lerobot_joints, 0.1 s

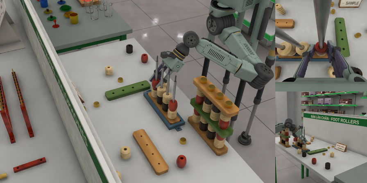R joints -80 73 71 137 -66 -84 142, 692 62 107, 63 -13 -76, -20 -98 0, 37. Torso joints 617. Base. Camera 1456 934 1021, -46 -61 -64, -80 60 0
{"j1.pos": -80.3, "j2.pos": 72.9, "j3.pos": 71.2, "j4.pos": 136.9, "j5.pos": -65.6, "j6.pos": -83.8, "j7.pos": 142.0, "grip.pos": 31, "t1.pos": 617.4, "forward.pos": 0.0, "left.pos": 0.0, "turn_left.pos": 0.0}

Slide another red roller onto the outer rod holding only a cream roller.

{"j1.pos": -80.5, "j2.pos": 72.7, "j3.pos": 71.7, "j4.pos": 137.0, "j5.pos": -65.2, "j6.pos": -83.8, "j7.pos": 142.2, "grip.pos": 43, "t1.pos": 617.4, "forward.pos": -0.2, "left.pos": 0.2, "turn_left.pos": 0.0}
